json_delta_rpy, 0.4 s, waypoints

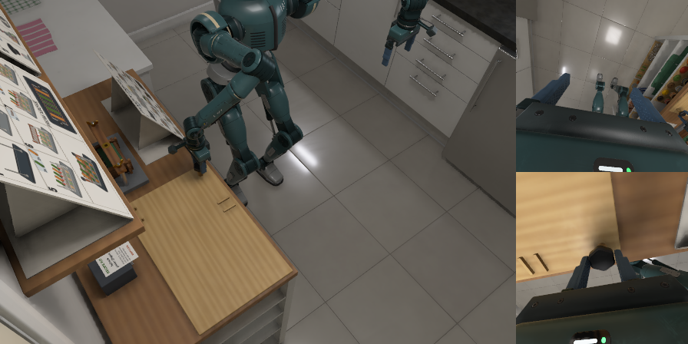R 268 -464 65, 0 0 -100, -100 8 0, 45. L 540 209 391, 0 0 -100, 0 -100 0, 110. Base. Camera 1160 -959 1403, -44 39 -81, 65 76 1

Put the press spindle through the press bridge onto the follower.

{"right": {"position": {"x": 0.1, "y": -0.1, "z": 26.8}, "rotation": {"roll": -0.1, "pitch": 0.4, "yaw": 0.1}, "grip": 0.32}, "base": {"forward": 0.6, "left": 0.1, "turn_left": 0.0}}
